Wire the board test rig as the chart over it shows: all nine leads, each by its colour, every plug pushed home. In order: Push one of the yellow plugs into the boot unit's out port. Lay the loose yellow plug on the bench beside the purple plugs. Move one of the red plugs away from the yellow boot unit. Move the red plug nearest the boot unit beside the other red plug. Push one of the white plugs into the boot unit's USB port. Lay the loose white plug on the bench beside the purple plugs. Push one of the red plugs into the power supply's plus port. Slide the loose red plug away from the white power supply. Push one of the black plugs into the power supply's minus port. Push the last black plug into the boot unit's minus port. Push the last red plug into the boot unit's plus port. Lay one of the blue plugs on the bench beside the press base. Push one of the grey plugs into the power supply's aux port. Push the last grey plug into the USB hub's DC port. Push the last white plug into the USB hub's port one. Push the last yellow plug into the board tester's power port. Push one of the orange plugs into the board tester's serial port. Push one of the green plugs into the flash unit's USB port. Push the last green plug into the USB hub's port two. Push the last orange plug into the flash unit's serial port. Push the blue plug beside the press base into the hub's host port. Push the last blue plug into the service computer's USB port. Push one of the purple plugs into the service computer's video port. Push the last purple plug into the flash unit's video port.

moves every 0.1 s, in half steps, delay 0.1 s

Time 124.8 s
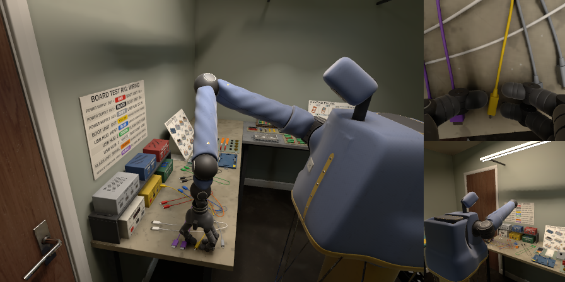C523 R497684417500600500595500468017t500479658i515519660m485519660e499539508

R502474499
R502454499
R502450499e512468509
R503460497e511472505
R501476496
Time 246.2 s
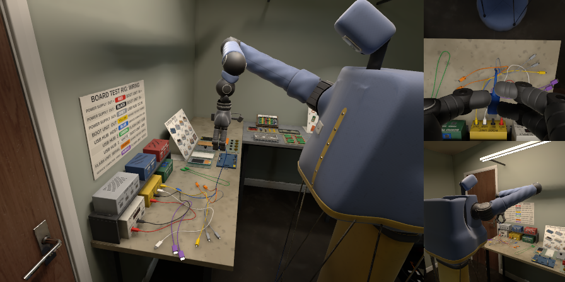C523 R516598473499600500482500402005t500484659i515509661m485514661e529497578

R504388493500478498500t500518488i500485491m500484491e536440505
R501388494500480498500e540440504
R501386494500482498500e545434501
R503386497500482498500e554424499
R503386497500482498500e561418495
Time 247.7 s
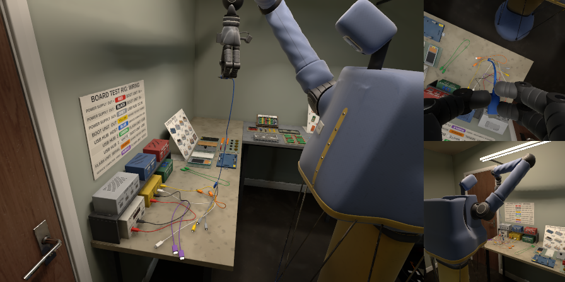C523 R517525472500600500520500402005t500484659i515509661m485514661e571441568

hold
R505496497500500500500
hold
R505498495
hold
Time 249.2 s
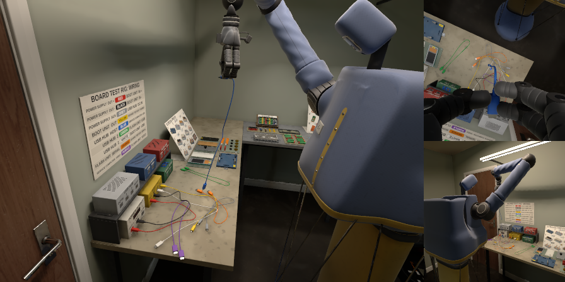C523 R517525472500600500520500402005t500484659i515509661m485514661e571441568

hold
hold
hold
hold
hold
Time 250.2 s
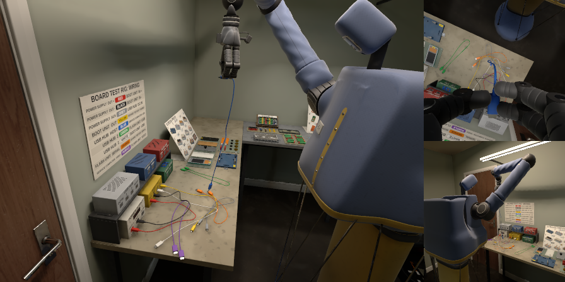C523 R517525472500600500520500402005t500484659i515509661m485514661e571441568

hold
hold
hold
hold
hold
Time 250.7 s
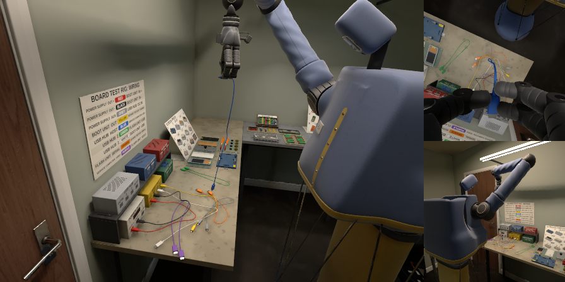C523 R517525472500600500520500402005t500484659i515509661m485514661e571441568

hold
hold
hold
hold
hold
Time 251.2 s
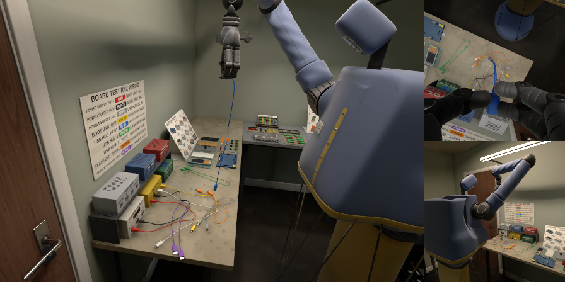C523 R517525472500600500520500402005t500484659i515509661m485514661e571441568

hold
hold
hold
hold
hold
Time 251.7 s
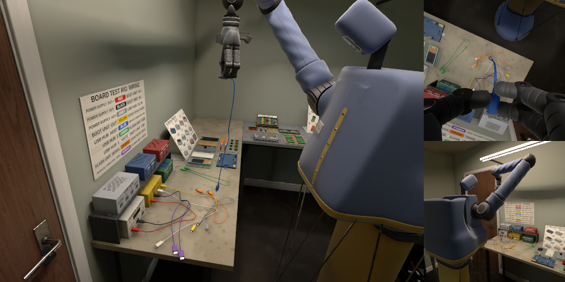C523 R517525472500600500520500402005t500484659i515509661m485514661e571441568

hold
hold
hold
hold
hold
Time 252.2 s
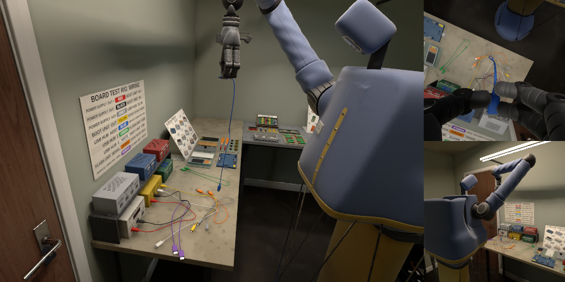C523 R517525472500600500520500402005t500484659i515509661m485514661e571441568

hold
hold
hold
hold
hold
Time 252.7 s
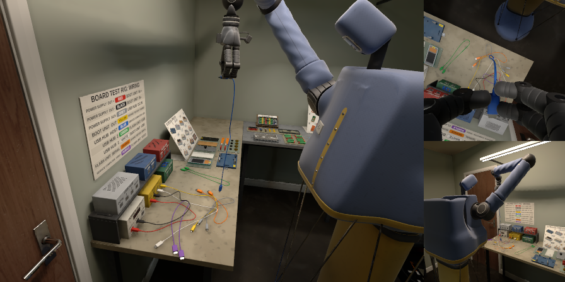C523 R517525472500600500520500402005t500484659i515509661m485514661e571441568

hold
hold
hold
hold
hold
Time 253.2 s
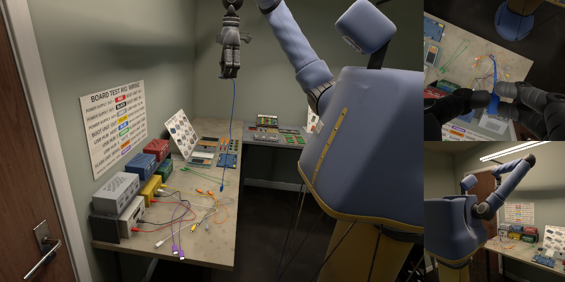C523 R517525472500600500520500402005t500484659i515509661m485514661e571441568

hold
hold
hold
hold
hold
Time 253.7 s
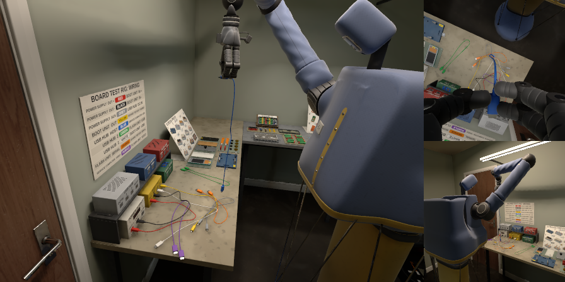C523 R517525472500600500520500402005t500484659i515509661m485514661e571441568

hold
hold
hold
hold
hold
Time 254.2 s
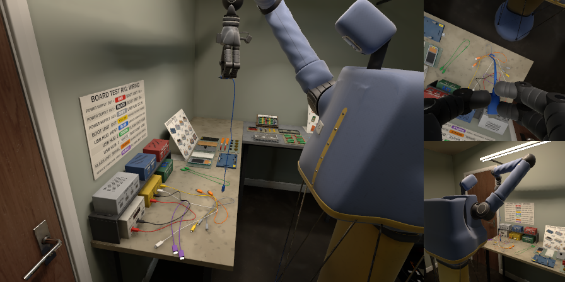C523 R517525472500600500520500402005t500484659i515509661m485514661e571441568

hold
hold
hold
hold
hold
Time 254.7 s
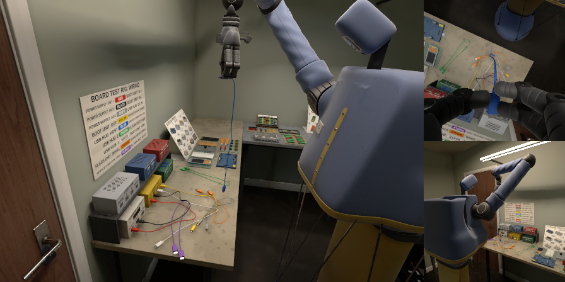C523 R517525472500600500520500402005t500484659i515509661m485514661e571441568

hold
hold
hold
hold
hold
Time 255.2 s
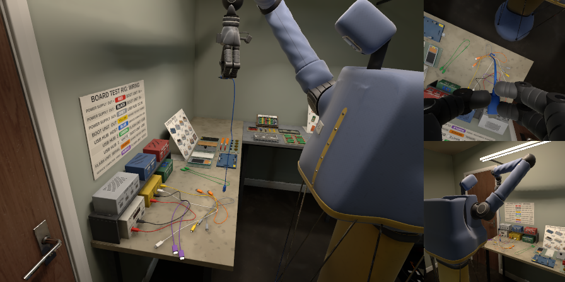C523 R517525472500600500520500402005t500484659i515509661m485514661e571441568

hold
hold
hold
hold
R510506533500512500500e546494524
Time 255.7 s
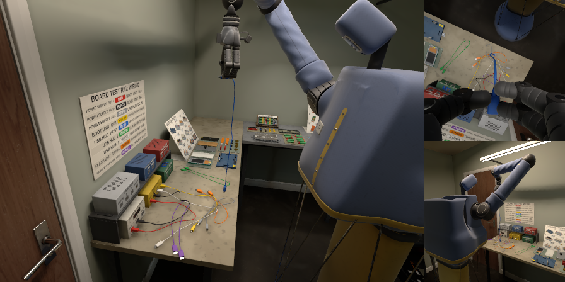C523 R517525472500600500520500402005t500484659i515509661m485514661e571441568

R519516573500524500500e593484542
R528518594500528500500e607488552
R529520598500530500500e584512560
R525524597500532500500e557536570
R518528593502532500500e542546570
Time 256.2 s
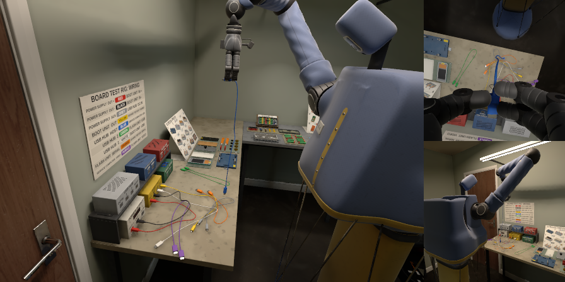C523 R522530494500600499496499400005t500484660i515509661m485514661e591440579

R504536583502528500500e528548561
R490546572502522499500e510548550
R469560550502512499500e482542532
R450572529504506501500e458536518
R437578521504510501500e448534512
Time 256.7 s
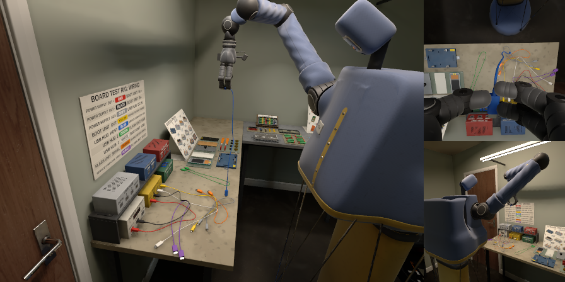C523 R519544515501600499476499403005t500484660i515509661m485514661e596452594

R435578521502516500500e448536510
R436576523501520502500e450540510
R437574528501522502500e451542513
R440574532501524502500e455544514
R446572536501526504500e463544515
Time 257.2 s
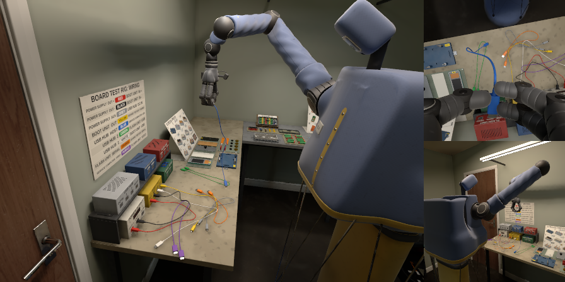C523 R502564521502600500462500408005t500484660i515509661m485514661e581461595

R459560533501530504500e475542518
R472546530501532502500e479550526
R480542532501534502500
R483542535501536502500
R485540535500534502500
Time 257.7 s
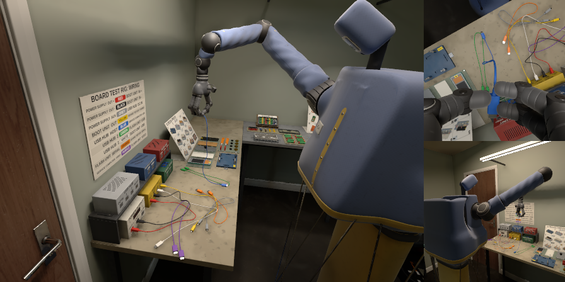C523 R491582533501600500434500425005t500484660i515509661m485514661e574472600

R487538536500534502500
R489540536502534500500
R493540537502534500500e500530516
R498538534502534500500e507528520
R502532533501534502500e511532523
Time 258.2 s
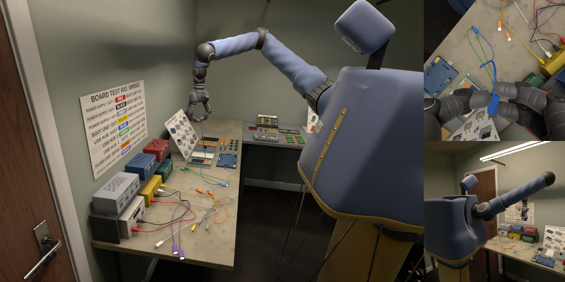C523 R487594544501600500413501451005t500484660i515509661m485514661e573481605

R505530528500536502500e513532524
R508526525500536500500
R511524523502534500500
R513524522502534500500
R515524522500534500500
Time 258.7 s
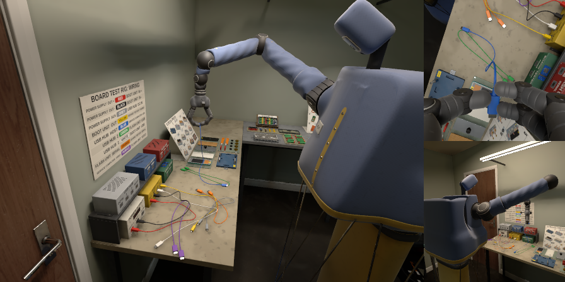C523 R488602551500600500402500480005t500484660i515509661m485514661e576489610

R517524523500534500500e519528521
R519524523502534500500e520526519
R519524523502534500500e520526519
R519526521500534500500e520528519
R520526519500534500500e523530522
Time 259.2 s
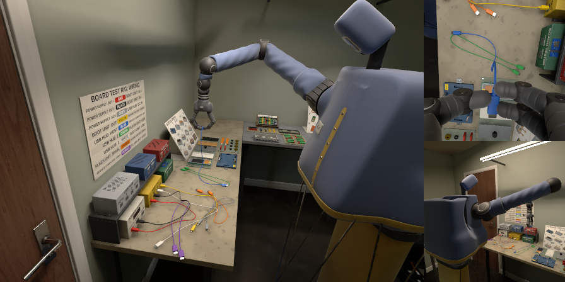C523 R493610559500600500401500516005t500484660i515509661m485514661e581495615

R524528518500532500500e522532520
R529532518500530500500
R542548521502520500500e537564534
R560566523502508500500e551584542
R570576518500504500500e555576536
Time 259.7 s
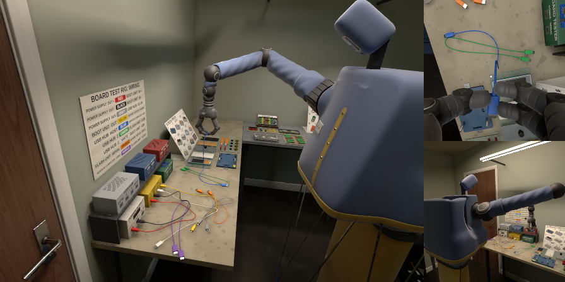C523 R500620565500600500408500540005t500484660i515509661m485514661e588506621

R570576507e547560526
R566576490500498500500e536550519
R564576475500494500500e527544515
R561574464502492500500e516536512
R560574457502490500500e504532507
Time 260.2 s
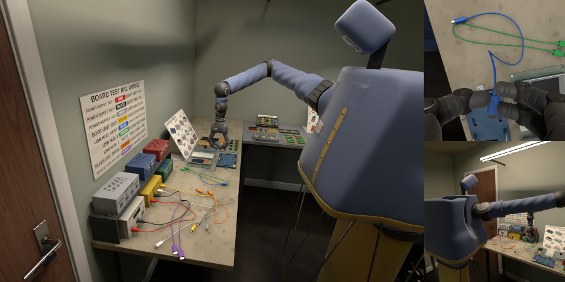C523 R520645564500600500408500539005t500484660i515509661m485514661e598522628

R560576459500490500500e499530504
R561576464e501532504
R558576473e505532505
R556576483
R548566489e524550510
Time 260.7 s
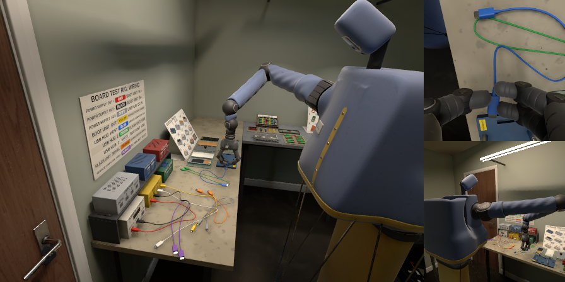C523 R536667555501600501406500534005t500484660i515509661m485514661e595529628

R539550493500502502500e536556513
R521526497e529538509
R509506498
hold
hold
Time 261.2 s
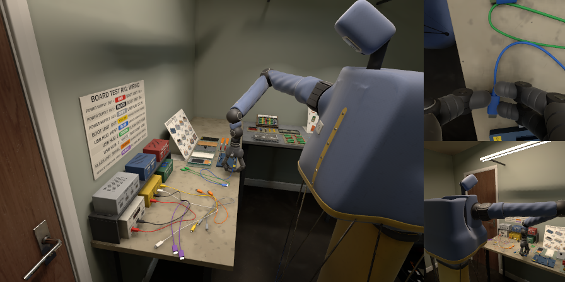C523 R543677554500600500406500535005t500484660i515509661m485514661e599538630

R500514498e505518503
R500532498e502526500
R502536499498500500500e504524501
R502524500e507520504
R502508499t500513491i500491493m500489493e510510502
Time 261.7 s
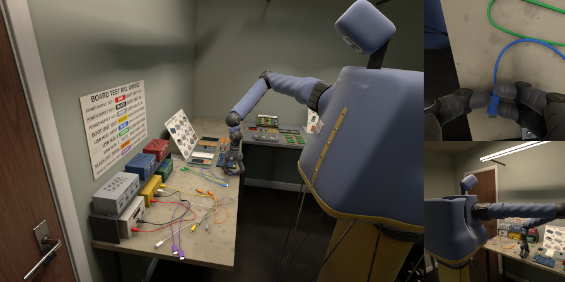C523 R543683554500600499406500535005t500484660i515509661m485514661e598542629

Rt500502497i500503498m500499498e507506504
Rt500495500i500511500m500505500
Rt500493500i500512500m500506500
Rt500493501i500510501m500507501
Rt500495500i500504500m500504500
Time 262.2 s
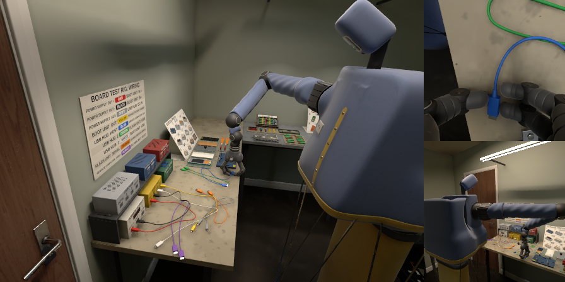C523 R543684554500600499406500535017t500480658i515518660m485519660e598543630

hold
R501494496t500498500
R501474496t500501500m500499500e521506507
R500454498e536510511
R504450499t500502500e539510510
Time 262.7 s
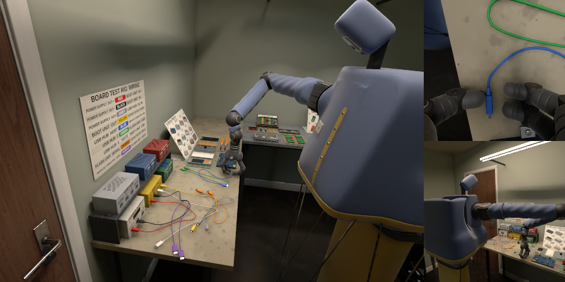C523 R542680554500600499406500535022t500476658i515521660m485521660e599543630

R502456499
R500474498
hold
R500498498
hold
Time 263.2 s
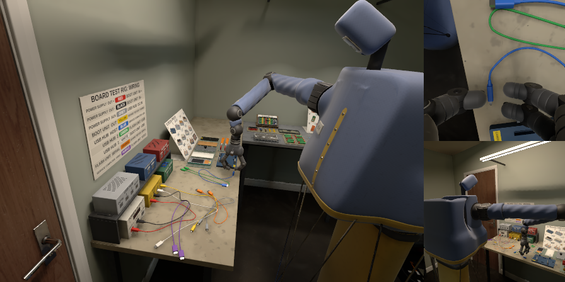C523 R542673554500600499406500535021t500478658i515521660m485521660e604544631

R500496492500498500500t500503500i500497500m500497500
R488492464500480500500t500502499i500498499m500498499
R475490434502460500500t500502500i500498500m500498500e422500482
R469488418502442500500t500503499i500498499m500498499e399498475
R468488414500430500500t500501501i500499501m500499501e395492467
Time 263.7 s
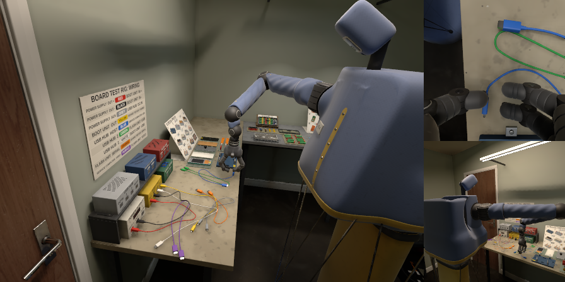C523 R539672545500600500401500514016t500480658i515519660m485518659e594543629

R469488420500428500500t500502499i500498499m500498499
R473488427500428500500t500499501i500500501m500500501
R476488432500426500500
R477488434500426500500e425488461
R477490434500428500500e430488460
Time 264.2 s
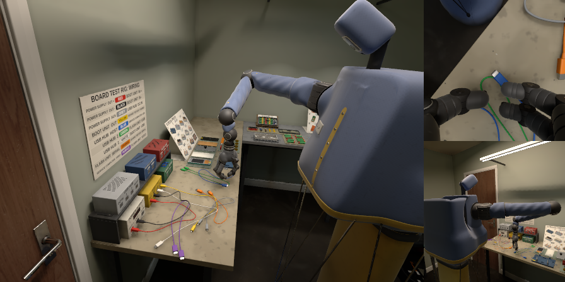C523 R530670524500600500416500446015t500481659i515518660m485518660e566541618

R475488436500428500500e434492459
R477488436500426500500e440494460
R479490437498426500500e444494459
R478492439500428500500e445496457
R476488438500428500500e444492453
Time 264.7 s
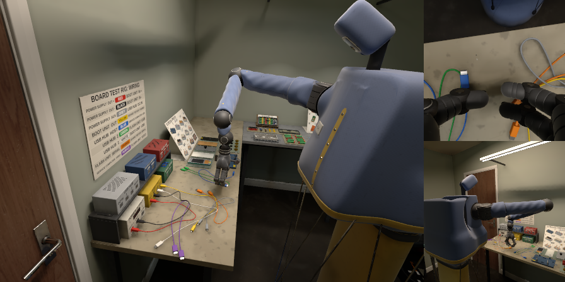C523 R523668507500600500472500404015t500481659i515518660m485518660e545538604

R475490434500428500500e443492449
R476490432500428500500e445488449
R475488428500426500500e444490443
R473490425500426500500e444492436
R471492420500430500500e446494437
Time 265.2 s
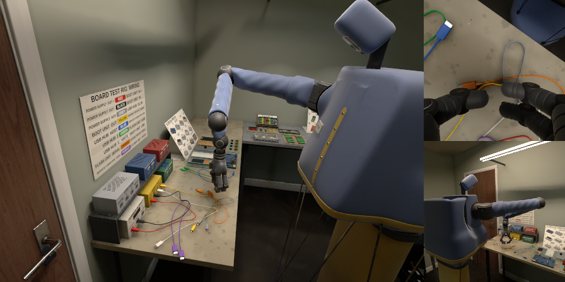C523 R516665489500600501542500409015t500481659i515518660m485518660e527534587

R469492418498436501500e449492432
R475500428500448502500
R479500443500464500500
R491500469500482500500
hold
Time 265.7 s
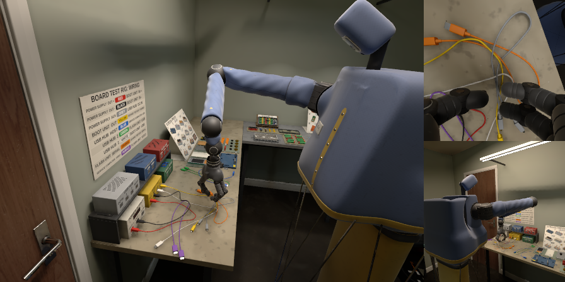C523 R508665470501600501580500440015t500481659i515518660m485518660e512532567

R502498500
R502498499
R500500492
R489506470500496500500
R476514447500492500500
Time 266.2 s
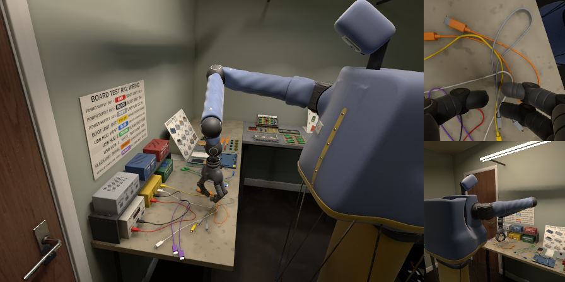C523 R508666469500600500580500440015t500481659i515518660m485518660e511533566

R470522431500488500500e464518437
R469526428500486502500e465518433
R474524438500488502500
R481520454498492501500
R490510475
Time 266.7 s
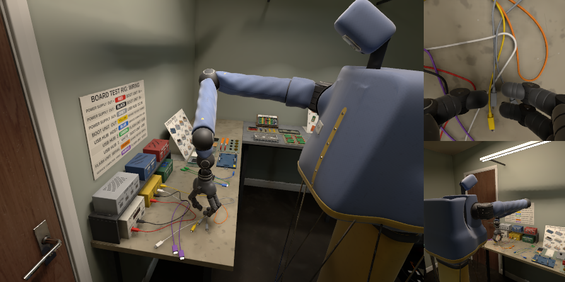C523 R500673452500600500586500450015t500481659i515518660m485518660e502537549

hold
hold
hold
R511498482502478500500t500501500
R519498466502456500500t500502499i500498499m500498499
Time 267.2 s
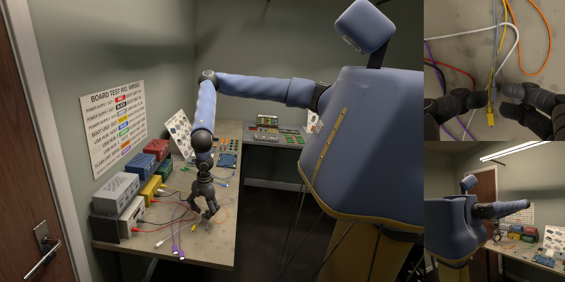C523 R499674450500600499588500452015t500481659i515518660m485518660e501539547

R520498460500446500500t500501500i500499500m500499500e486488464
R521498464500444500500i500499500
R520498468500450500500
R518496471500460500500
R511496482500478500500
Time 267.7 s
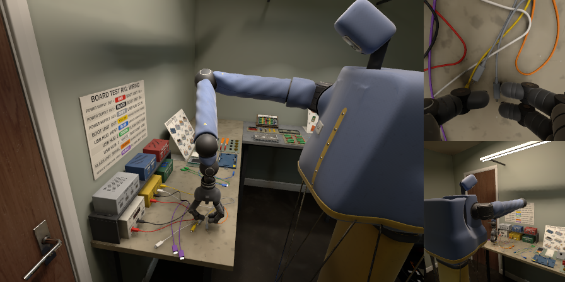C523 R504674441500600500600500499013t500482659i515517660m485517660e497537536

R504498493
hold
R500498498500500500500
hold
R502500499
R507514498
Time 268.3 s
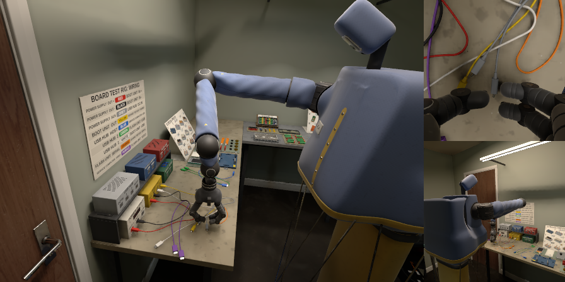C523 R505674439500600500600500506013t500482659i515517660m485517660e496536534

R511528497
R507530498
R504526499
R502520499
R503514497
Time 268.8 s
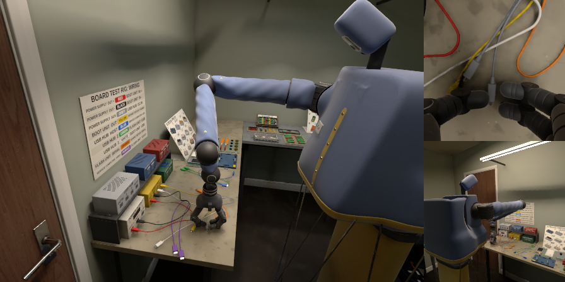C523 R506680439500600500600500506013t500482659i515517660m485517660e496542533

R503510497
R504506499
R513502499
R523498500e498496500
R527498499e498498500
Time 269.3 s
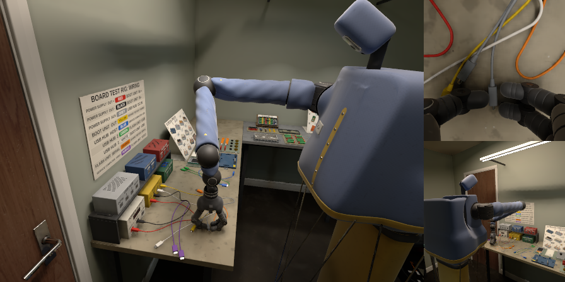C523 R508683439500600500600500506013t500482659i515517660m485517660e496544533

R527498499
R527498501
R527498501
R527498499
R527498499
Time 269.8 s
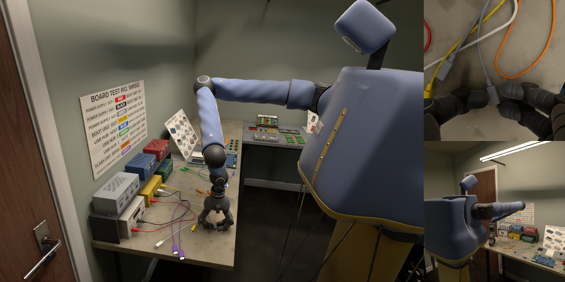C523 R515683440500600500600500506013t500482659i515517660m485517660e496544532

R527498499
R525494500t500499500i500501500m500501500
R512476503
R499458506
R497454512
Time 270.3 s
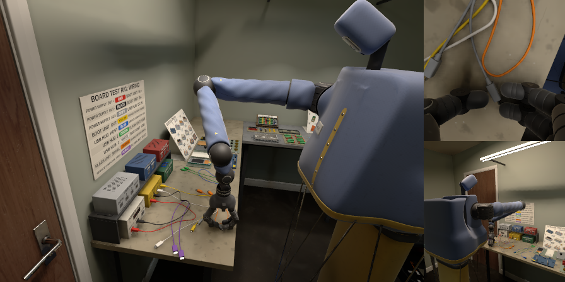C523 R520681440500600500600500506014t500481659i515517660m485517660e496544532

R502462515e508468518
R502478509
hold
R500498498
hold
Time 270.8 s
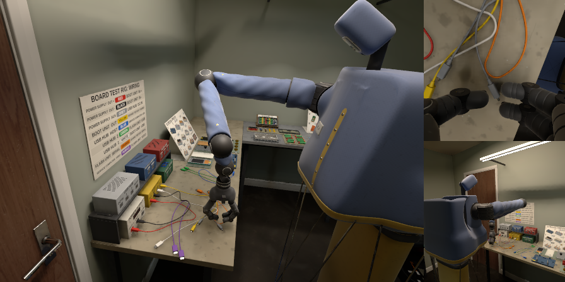C523 R519674443500600500600500506015t500481659i515518660m485518660e497537536

R498496500500502500500
R475486508500518500500
R449478516500538500500
R433484520500552500500
R431496522502560500500e512500536
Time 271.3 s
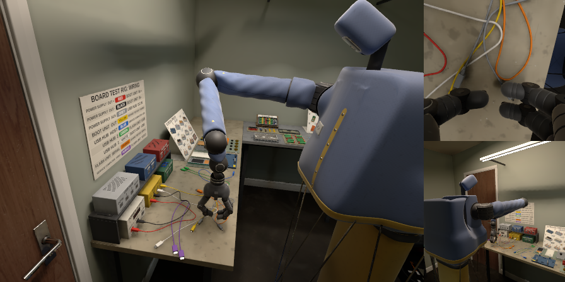C523 R511671446500600500599500486015t500481659i515518660m485518660e499536540

R439510520502550500500e508510525
R453518513500534500500e506518516
R476512506500518502500
hold
hold
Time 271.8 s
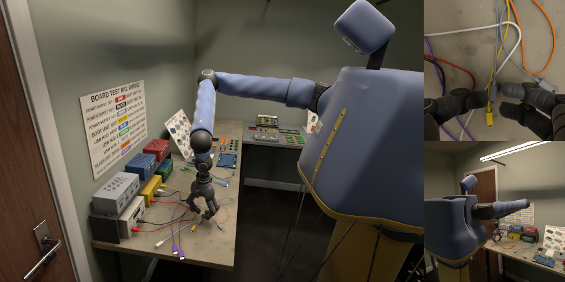C523 R498674450501600500588499453015t500481659i515518660m485518660e501538545

hold
R503514497
R501528496500502500500
R503528497
R505522495
